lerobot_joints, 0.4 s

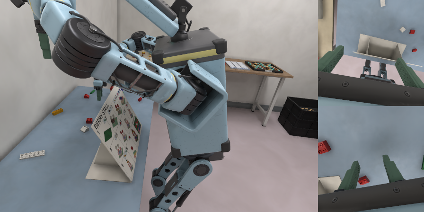R joints 111 50 -117 98 -90 67 41, 483 -300 101, 1 0 -100, 11 -99 0, 49. L joints 135 31 -82 82 113 -115 59, 464 180 502, 0 0 -100, 2 -100 0, 110. Torso joints 480. Base. Camera 126 827 681, -1 -88 -47, -99 -3 9
{"right_j1.pos": 111.5, "right_j2.pos": 50.0, "right_j3.pos": -116.7, "right_j4.pos": 98.4, "right_j5.pos": -90.0, "right_j6.pos": 66.8, "right_j7.pos": 41.1, "right_grip.pos": 45, "left_j1.pos": 135.0, "left_j2.pos": 30.8, "left_j3.pos": -82.0, "left_j4.pos": 81.7, "left_j5.pos": 113.2, "left_j6.pos": -115.0, "left_j7.pos": 59.0, "left_grip.pos": 100, "t1.pos": 479.9, "forward.pos": 0.0, "left.pos": 0.0, "turn_left.pos": 0.0}

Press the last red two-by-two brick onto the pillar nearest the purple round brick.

{"right_j1.pos": 107.8, "right_j2.pos": 35.7, "right_j3.pos": -115.5, "right_j4.pos": 93.0, "right_j5.pos": -89.9, "right_j6.pos": 65.2, "right_j7.pos": 48.7, "right_grip.pos": 45, "left_j1.pos": 134.7, "left_j2.pos": 30.8, "left_j3.pos": -82.1, "left_j4.pos": 81.7, "left_j5.pos": 113.1, "left_j6.pos": -114.8, "left_j7.pos": 59.0, "left_grip.pos": 100, "t1.pos": 480.9, "forward.pos": 0.0, "left.pos": 0.0, "turn_left.pos": 0.0}
